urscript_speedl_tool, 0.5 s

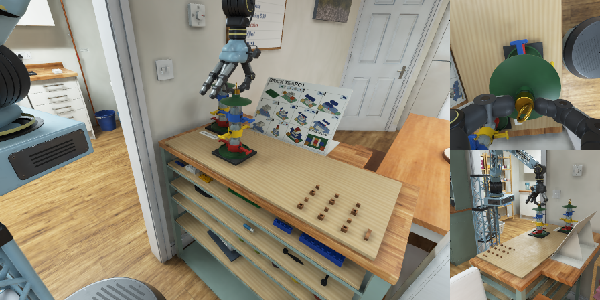R 42 193 806, 0 100 0, -80 0 -60, 23, tips 0 -25 158, 30 125 157, 0 21 161, -30 125 157. Camera 471, 0 48 88, 100 -1 0

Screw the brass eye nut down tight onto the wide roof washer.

speedl(in_tool([-0.001, 0.000, -0.001, 0.01, -0.01, 1.66]), a=5)
rq_move(245)
set_thumb([0.000, 0.014, -0.004])
set_index([0.000, -0.028, 0.022])
set_middle([0.000, -0.018, -0.008])
set_ring([0.000, -0.028, 0.022])
